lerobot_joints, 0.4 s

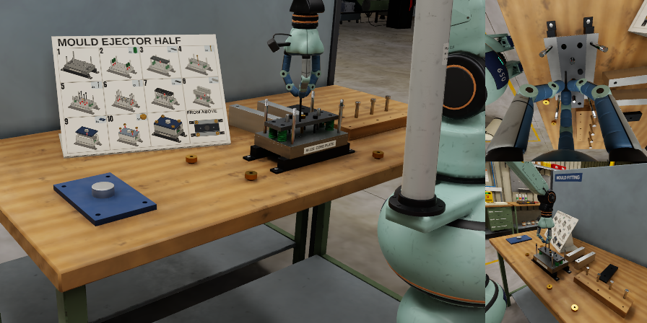R joints -5 8 119 -1 50 40, 388 33 1072, -2 -1 -100, 82 -57 -1, 6, tips 0 -11 145, 9 5 145, -9 5 145. Torso joints 318. Base. Camera -540 973 1380, 72 -60 -35, -63 -78 4
{"j1.pos": -5.2, "j2.pos": 8.3, "j3.pos": 118.9, "j4.pos": -0.9, "j5.pos": 49.7, "j6.pos": 40.4, "grip.pos": 4, "thumb_x.pos": 0.0, "thumb_y.pos": -11.1, "thumb_z.pos": 145.0, "index_x.pos": 9.3, "index_y.pos": 5.2, "index_z.pos": 145.4, "middle_x.pos": -9.1, "middle_y.pos": 5.3, "middle_z.pos": 145.2, "t1.pos": 318.2, "forward.pos": 0.0, "left.pos": 0.0, "turn_left.pos": 0.0}

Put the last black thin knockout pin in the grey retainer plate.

{"j1.pos": -4.2, "j2.pos": 10.0, "j3.pos": 121.6, "j4.pos": 0.7, "j5.pos": 44.4, "j6.pos": 38.3, "grip.pos": 3, "thumb_x.pos": 0.0, "thumb_y.pos": 4.8, "thumb_z.pos": 135.9, "index_x.pos": -9.9, "index_y.pos": -6.8, "index_z.pos": 132.1, "middle_x.pos": 10.9, "middle_y.pos": -5.7, "middle_z.pos": 131.2, "t1.pos": 318.2, "forward.pos": 0.0, "left.pos": 0.1, "turn_left.pos": 0.0}
